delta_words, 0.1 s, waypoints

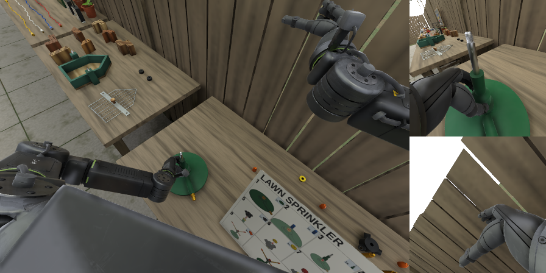R 201 168 403, -46 -1 89, 89 -5 46, 81, tips 13 -10 103, 18 89 104, 3 90 105, -11 90 102, -24 88 86. L -89 700 317, 47 86 23, 44 0 -90, 31, tips 13 -17 104, 20 -61 105, 5 -61 105, -8 -34 53, -17 -33 48. Base. Camera 768, 0 83 55, 100 0 0

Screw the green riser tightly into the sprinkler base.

R left 1 tipaway 0 L right 1 away 2 tipaway 1 cw 30 close 15t501485496i499511498m500508498r500500497l501499498 B500500500
